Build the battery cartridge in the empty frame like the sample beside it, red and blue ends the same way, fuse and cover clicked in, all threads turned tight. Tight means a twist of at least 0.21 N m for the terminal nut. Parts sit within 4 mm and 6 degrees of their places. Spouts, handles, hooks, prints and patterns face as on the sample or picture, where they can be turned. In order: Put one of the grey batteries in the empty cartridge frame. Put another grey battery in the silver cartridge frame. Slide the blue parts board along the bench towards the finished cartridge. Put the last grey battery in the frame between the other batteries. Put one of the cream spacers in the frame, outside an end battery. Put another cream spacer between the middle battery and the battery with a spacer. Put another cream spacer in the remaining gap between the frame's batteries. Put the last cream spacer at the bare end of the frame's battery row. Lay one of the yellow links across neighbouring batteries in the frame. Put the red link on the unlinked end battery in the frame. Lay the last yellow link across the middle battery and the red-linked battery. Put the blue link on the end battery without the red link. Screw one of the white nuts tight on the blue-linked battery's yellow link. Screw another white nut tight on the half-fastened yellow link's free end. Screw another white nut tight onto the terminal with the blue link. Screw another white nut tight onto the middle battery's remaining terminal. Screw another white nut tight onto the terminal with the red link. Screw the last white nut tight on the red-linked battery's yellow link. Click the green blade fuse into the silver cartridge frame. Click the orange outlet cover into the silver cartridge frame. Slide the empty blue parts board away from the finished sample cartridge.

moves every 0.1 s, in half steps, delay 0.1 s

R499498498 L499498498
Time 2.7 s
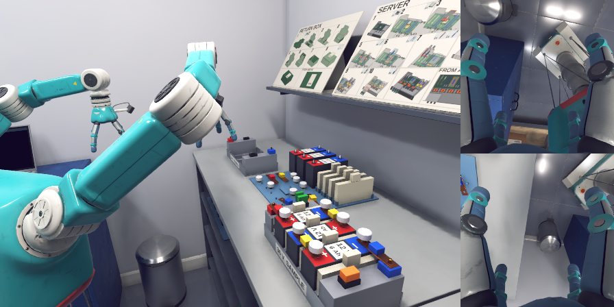C519 R483548429500600499406500533126t500427623i572500623m500572623r428500623e480516361 L391558470500600499594500467126t500573623i573500623m500427623r427500623e320518465

R499492498 L499492498
R499480498e511502504 L500480497e501494504
R499466496e518496506 L499466496e502484506
R502456496e516486507 L500454497e502476506
R499446496e512478511 L500446497e506470501
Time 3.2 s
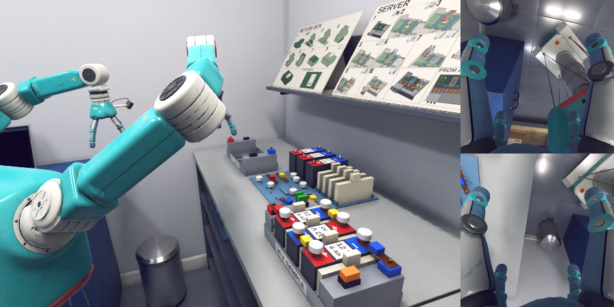C519 R483543429500600499406500533126t500427623i572500623m500572623r428500623e481516362 L391553470500600499594500467126t500573623i573500623m500427623r427500623e321516465

R499446498e509474508 L499446498e504466499
R499454498e507470505 L499454498e500464500
R499454498e507468505 L499456498e500464500
R499452498e505468506 L499452498e502464499
R500456500e505470506 L499456498e503466500
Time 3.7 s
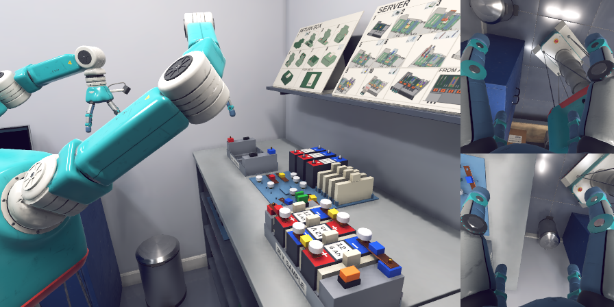C519 R482529429500600499406500533126t500427623i572500623m500572623r428500623e484508364 L391539470500600499594500467126t500573623i573500623m500427623r427500623e321507465

R500458500e507470505 L500458500e503466500
R500456500e507470505 L502456499e501464502
R499456498e507468505 L499456498e501464502
R499462498e504466502 L499462498e500468503
R499474498e503470497 L499474498e499476506
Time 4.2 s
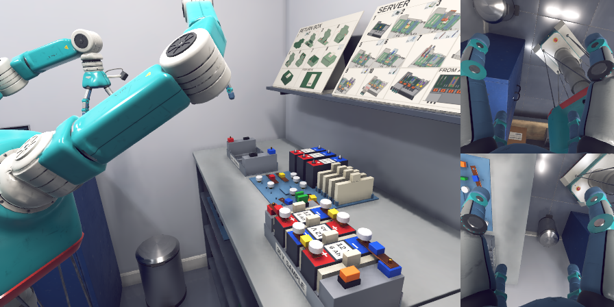C519 R483518429500600499406500533126t500427623i572500623m500572623r428500623e485500366 L391528470500600499594500467126t500573623i573500623m500427623r427500623e322497465

R500486500 Le499492506
L500496500
hold
hold
hold
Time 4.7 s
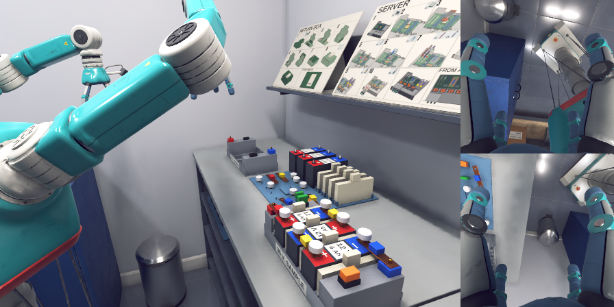C519 R483516429500600499406500533126t500427623i572500623m500572623r428500623e485496365 L391526470500600499594500467126t500573623i573500623m500427623r427500623e322495466

hold
B502500496
B505500489
B508500479
R501498494 B511499470
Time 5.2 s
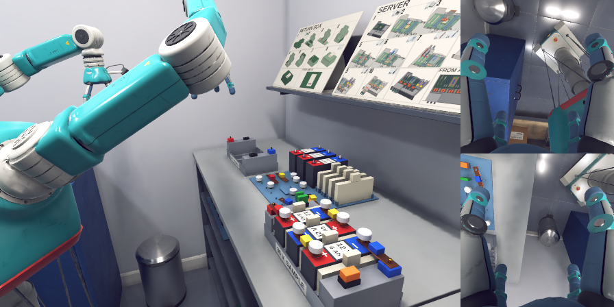C519 R484516429500600499406500535126t500427623i572500623m500572623r428500623e486496365 L392526471500600499594500465126t500573623i573500623m500427623r427500623e323494467

L501496494 B514498463
B518497458
B521495453
L504500502 B524494449
B526493449
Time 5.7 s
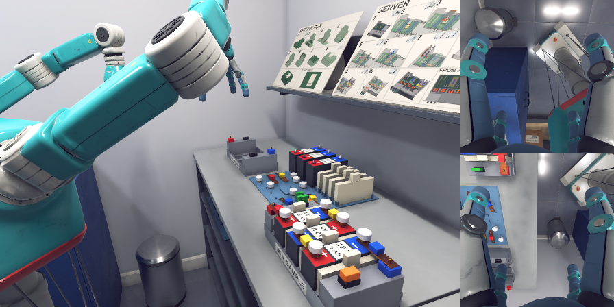C519 R494516412500600499414500551126t500427623i572500623m500572623r428500623e484496351 L412526470500600499586500449126t500573623i573500623m500427623r427500623e341494478

B528491452
R501498502 B530489449
B532487444
B533485441
R500498497 B534483439
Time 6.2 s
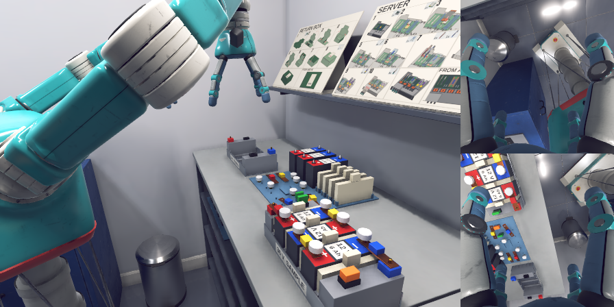C519 R504516387500600499431500572126t500427623i572500623m500572623r428500623e478496331 L440526465500600499569500428126t500573623i573500623m500427623r427500623e374494491

B534481438
B534479436
B534477437
B533475439
B532473442
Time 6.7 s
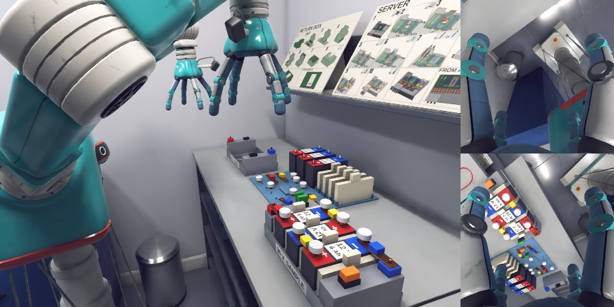C519 R508516358499600499456500590126t500427623i572500623m500572623r428500623e467496312 L471526452500600500544500410126t500573623i573500623m500427623r427500623e415494497

B530470445
B528468448
B526466452
B524464458
R500498500 B522462465
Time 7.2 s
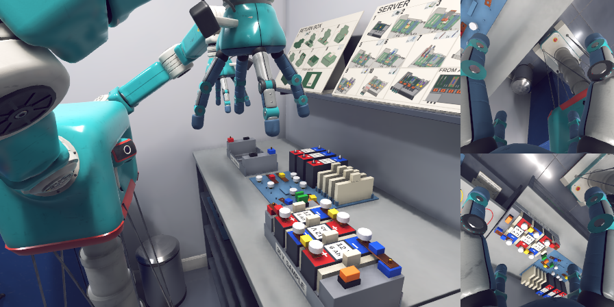C519 R505516333499600500482500598126t500427623i572500623m500572623r428500623e452496300 L495526433499600500518500402126t500573623i573500623m500427623r427500623e454495491

B520460471
B518459478
B516457485
R498496501 B514456492
B512455500
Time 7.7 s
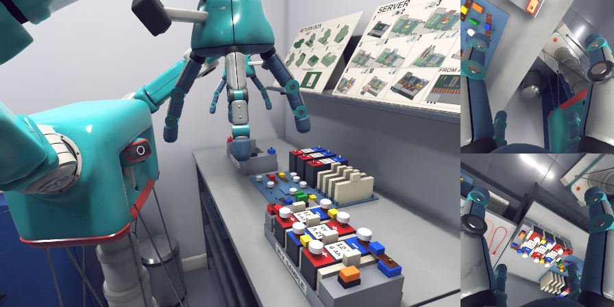C519 R499517318499600500498500600126t500427623i572500623m500572623r428500623e441496294 L506526419499600500502500400126t500573623i573500623m500427623r427500623e476494482

B510454509
B507453515
R498496501 B505453510
B502454485
R496498498 B500455459
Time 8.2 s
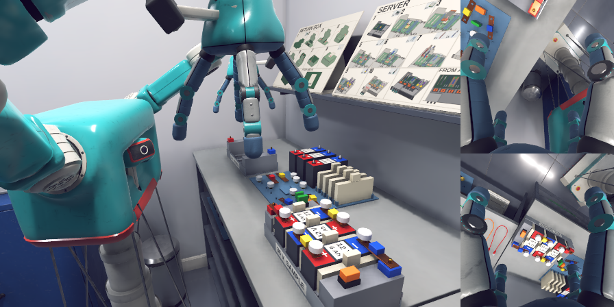C519 R502516320499600500498500600126t500427623i572500623m500572623r428500623e443496294 L507526420499600500503500400126t500573623i573500623m500427623r427500623e479494482

R492498494 L493496495 B498455438
B498454424
R497498500 L499496498 B498453414
B499452411
B499450420
